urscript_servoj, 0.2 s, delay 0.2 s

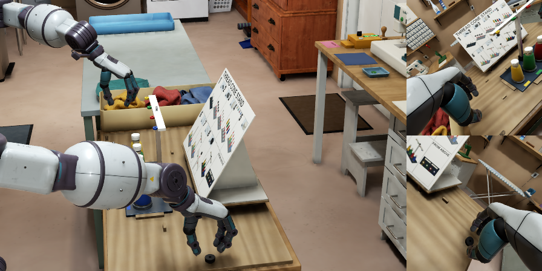R joints 126 67 -121 98 71 -33 31, 761 -421 62, 0 0 -100, 98 22 0, 39, tips 21 28 153, 33 87 154, 9 88 154. L joints 119 85 -97 134 61 -57 46, 571 328 186, 0 -1 -100, -98 21 -1, 36, tips 22 -30 154, 34 -86 155, 9 -86 155. Torso joints 442. Base. Camera 563 -1747 971, 13 90 -41, 99 -15 -2
servoj([2.1979, 1.1723, -2.1188, 1.7171, 1.2408, -0.5700, 0.5342]) # right
rq_move(172) # right
set_thumb([0.021, 0.028, 0.153]) # right
set_index([0.033, 0.087, 0.154]) # right
set_middle([0.009, 0.088, 0.154]) # right
servoj([2.0698, 1.4870, -1.7003, 2.3442, 1.0583, -0.9957, 0.7975]) # left
rq_move(178) # left
set_thumb([0.022, -0.030, 0.154]) # left
set_index([0.034, -0.086, 0.155]) # left
set_middle([0.009, -0.086, 0.155]) # left
set_torso([0.442])
set_base([0.000, 0.000, 0.0000])

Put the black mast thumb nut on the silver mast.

servoj([2.1643, 1.1594, -2.1161, 1.6972, 1.2202, -0.5436, 0.5478]) # right
rq_move(177) # left
set_index([0.033, -0.087, 0.155]) # left
set_base([0.000, 0.000, -0.0001])
